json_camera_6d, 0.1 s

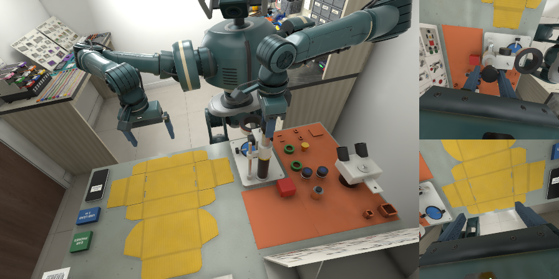R -178 -4 618, 14 67 73, -98 21 0, 110. L 163 -35 551, 14 67 73, -2 -73 68, 39. Base. Camera 667, -14 -67 -73
{"right": {"position": [-0.178, -0.004, 0.618], "rotation": [0.151, 0.709, -0.688, -0.979, 0.205, -0.004], "gripper": 0.110}, "left": {"position": [0.163, -0.035, 0.551], "rotation": [-0.991, 0.104, 0.089, -0.015, -0.732, 0.681], "gripper": 0.039}, "base": [0.000, 0.000, 0.000]}

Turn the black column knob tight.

{"right": {"position": [-0.178, -0.004, 0.618], "rotation": [0.151, 0.709, -0.689, -0.979, 0.205, -0.004], "gripper": 0.110}, "left": {"position": [0.163, -0.035, 0.551], "rotation": [-0.875, 0.425, -0.231, -0.464, -0.605, 0.647], "gripper": 0.039}, "base": [0.000, 0.000, 0.000]}
